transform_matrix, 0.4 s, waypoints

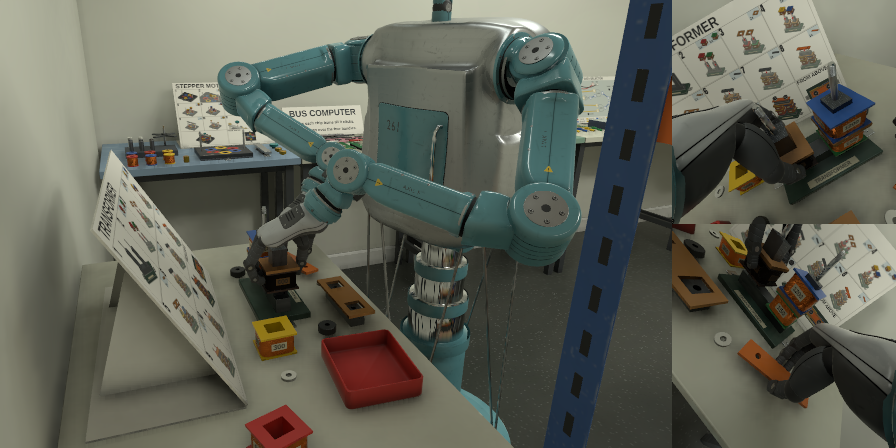R 359 -87 21, 3 0 -100, 100 1 3, 25, tips 15 26 124, 22 66 125, 4 66 126. L 478 50 78, -7 -28 -96, -97 24 0, 51, tips 15 -12 124, 21 -78 125, 4 -78 125. Base. Camera 875 747 451, -56 -75 -34, -80 59 2
right matrix: -0.012 0.999 0.031 0.359 1.000 0.012 -0.001 -0.087 -0.002 0.031 -1.000 0.021; gripper: 0.025; thumb: 0.015 0.026 0.124; index: 0.022 0.066 0.125; middle: 0.004 0.066 0.126
left matrix: -0.232 -0.970 -0.067 0.478 -0.928 0.242 -0.284 0.050 0.291 -0.004 -0.957 0.078; gripper: 0.051; thumb: 0.015 -0.012 0.124; index: 0.021 -0.078 0.125; middle: 0.004 -0.078 0.125
base: 0.000 0.000 0.000

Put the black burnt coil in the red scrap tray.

right matrix: -0.012 0.999 0.031 0.359 1.000 0.012 -0.001 -0.087 -0.002 0.031 -1.000 0.022; gripper: 0.010; thumb: 0.017 0.042 0.120; index: 0.022 0.057 0.123; middle: 0.004 0.060 0.123
left matrix: -0.214 -0.975 -0.067 0.477 -0.934 0.224 -0.280 0.058 0.287 0.002 -0.958 0.209; gripper: 0.036; thumb: 0.016 -0.033 0.121; index: 0.021 -0.064 0.123; middle: 0.004 -0.069 0.123
